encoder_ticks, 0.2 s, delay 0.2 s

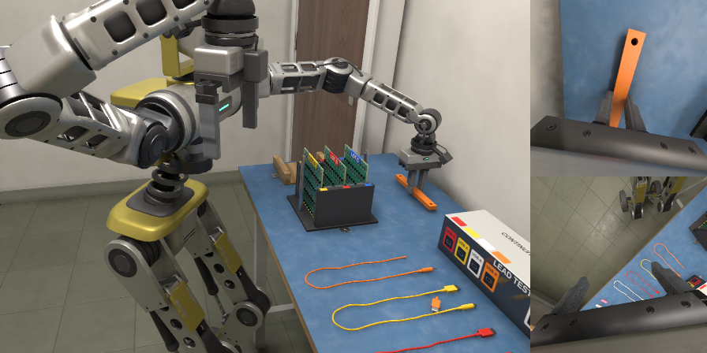R joints 169 61 -127 105 -48 115 -138, 293 -316 404, 0 0 -100, 0 100 0, 110. L joints 92 45 -115 58 -76 70 -46, 548 386 24, 1 0 -100, -83 -55 0, 21. Torso joints 369. Base. Camera 532 -815 617, -32 83 -45, 93 37 2
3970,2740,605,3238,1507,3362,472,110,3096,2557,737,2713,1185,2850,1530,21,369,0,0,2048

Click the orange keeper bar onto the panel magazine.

3970,2740,605,3238,1507,3362,472,110,3205,2586,765,2756,1180,2969,1471,11,369,0,0,2048
